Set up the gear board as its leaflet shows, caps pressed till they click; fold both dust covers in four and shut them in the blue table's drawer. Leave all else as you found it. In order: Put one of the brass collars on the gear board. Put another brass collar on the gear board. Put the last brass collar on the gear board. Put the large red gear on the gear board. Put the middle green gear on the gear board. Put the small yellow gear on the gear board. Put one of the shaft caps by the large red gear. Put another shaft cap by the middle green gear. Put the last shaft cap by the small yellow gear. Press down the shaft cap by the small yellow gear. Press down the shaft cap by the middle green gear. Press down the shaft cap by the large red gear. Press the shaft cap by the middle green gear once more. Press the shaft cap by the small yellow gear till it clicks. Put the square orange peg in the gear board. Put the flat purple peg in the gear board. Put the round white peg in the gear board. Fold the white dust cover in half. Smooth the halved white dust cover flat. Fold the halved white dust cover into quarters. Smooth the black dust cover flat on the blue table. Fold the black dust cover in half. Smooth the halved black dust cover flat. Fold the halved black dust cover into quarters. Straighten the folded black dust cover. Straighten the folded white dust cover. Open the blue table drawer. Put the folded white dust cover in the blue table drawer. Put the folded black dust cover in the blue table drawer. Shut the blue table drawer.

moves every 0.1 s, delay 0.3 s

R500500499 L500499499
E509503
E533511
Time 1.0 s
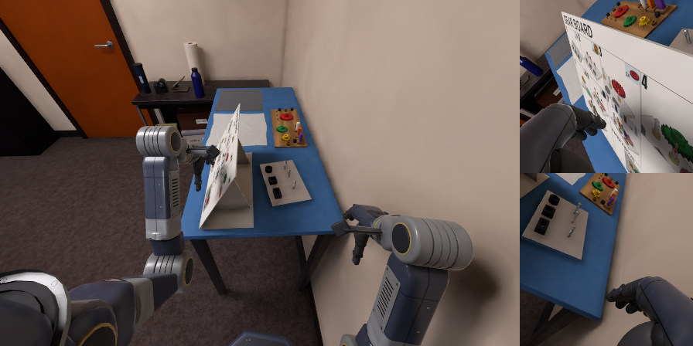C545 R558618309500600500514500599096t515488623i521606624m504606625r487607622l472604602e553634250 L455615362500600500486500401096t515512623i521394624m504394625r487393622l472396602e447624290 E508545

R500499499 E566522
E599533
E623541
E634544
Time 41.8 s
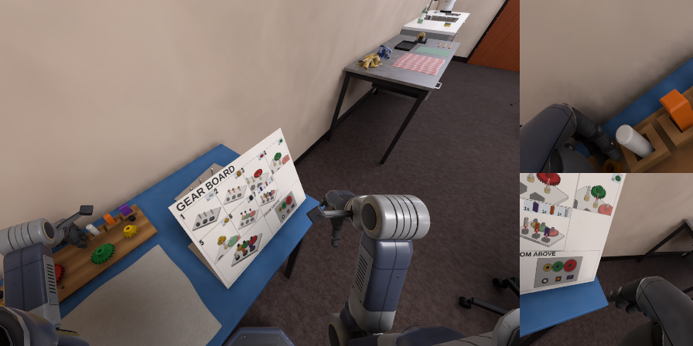C546 R545617317500600500500500600096t515488623i521606624m504606625r487607622l472604602e549634259 L356653320500600500575500433014t515471625i524443626m506441626r490460566l478461560e410626236 E500546

Lm499508497r500500497
Lm500508497l500500498
Lr500500497l500500498
hold
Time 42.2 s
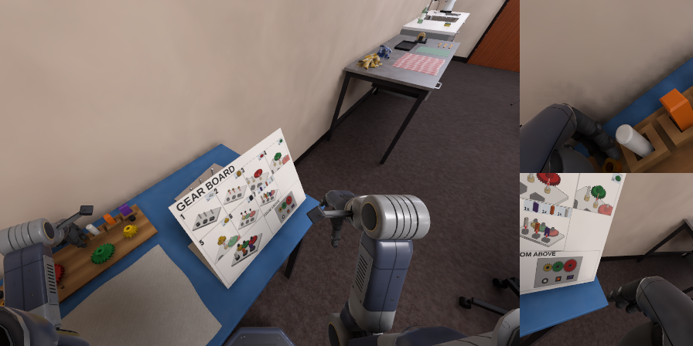C546 R545617317500600500500500600096t515488623i521606624m504606625r487607622l472604602e549634259 L356653320500600500575500433011t515468625i523443625m506441625r490460562l479461556e410626236 E500546

L500499499r500499497l500499498
L500494499
L500486499
L502473499r499499499l500499499
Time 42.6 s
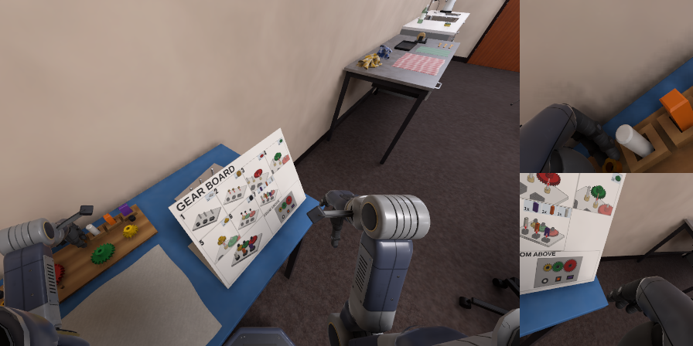C546 R545617317500600500500500600096t515488623i521606624m504606625r487607622l472604602e549634259 L356653320500600500575500433011t515468625i523442625m506441626r491460558l479460553e410626236 E500546

L505463500500501500500
L515463502500503500500
L526470504500505500500r500499499l500499499e492494503
L536480508500507500500e497497503
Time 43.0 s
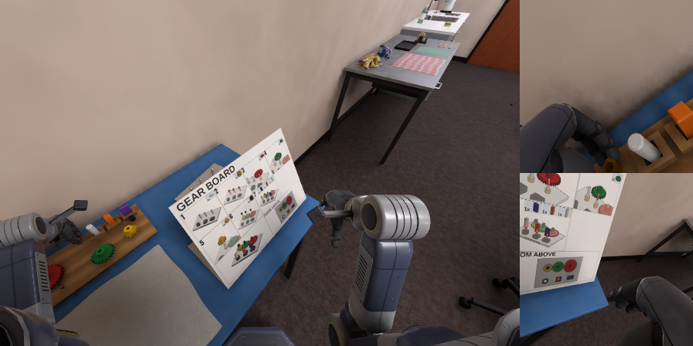C546 R545617317500600500500500600096t515488623i521606624m504606625r487607622l472604602e549634259 L357643320500600500574500433011t515468625i523442625m506441626r490458557l478459552e407624237 E500546

L542488511500509500500e501500505
L544492514500509500500
L543494516500510500500
L541497519499510500500
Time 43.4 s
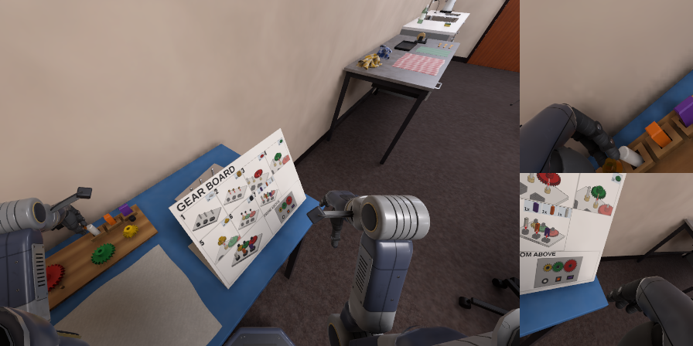C546 R545617317500600500500500600096t515488623i521606624m504606625r487607622l472604602e549634258 L373634325500600500566500425011t515468625i523442625m506441626r490458556l478458551e405623239 E500546

L540498522500510500500
L538498526500510500500
L536499528500511500500e492492521
L534500530500511499500e491490522
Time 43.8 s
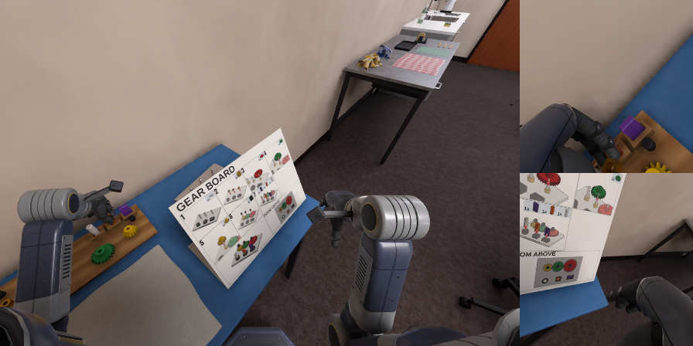C546 R545617317500600500500500600096t515488623i521606624m504606625r487607622l472604602e549634258 L389632332499600500555500417011t515468625i523442625m506441626r490458556l478458551e406623245 E500546

L533499530500511499500e494490525
L533499531501510500500e496490527
L533499531501510500500
L533499531501510500500t500484495r500499500
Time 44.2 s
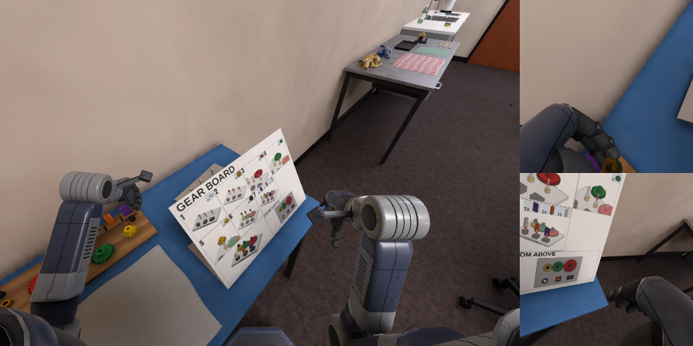C546 R545617317500600500500500600096t515488623i521606624m504606625r487607622l472604602e549634258 L404633346500600499541499409011t515468625i523442625m506441626r490458556l478458551e403619255 E500546

L533500531501509500500
L533500531501507500500
L534500530500505500500
L535500529500504500500
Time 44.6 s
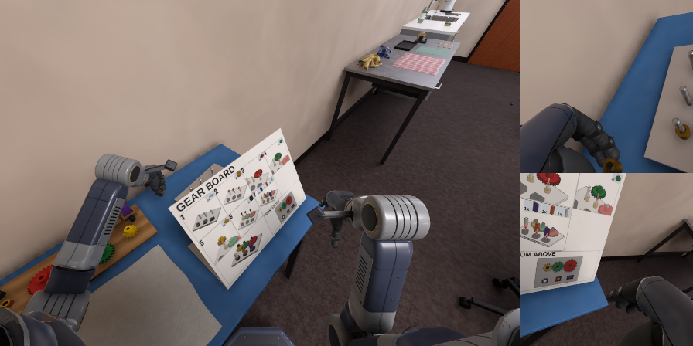C546 R545617317500600500500500600096t515488623i521606624m504606625r487607622l472604602e549634258 L418633360500600500527500404011t515468625i523442625m506441626r490457556l478458551e403615267 E500546

L535502528501502500500e512487530
L533506525e513490525
L530511520
L519513511
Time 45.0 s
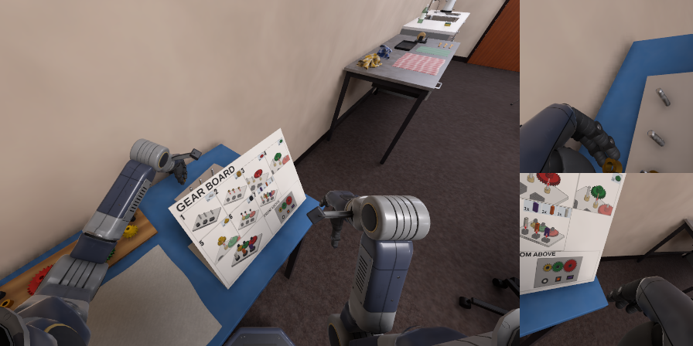C546 R545617317500600500500500600096t515488623i521606624m504606625r487607622l472604602e549634258 L433634373500600499521499402011t515468625i523442625m506441626r490457556l478458551e407609281 E500546

L507512503
L501507499
hold
L500500499
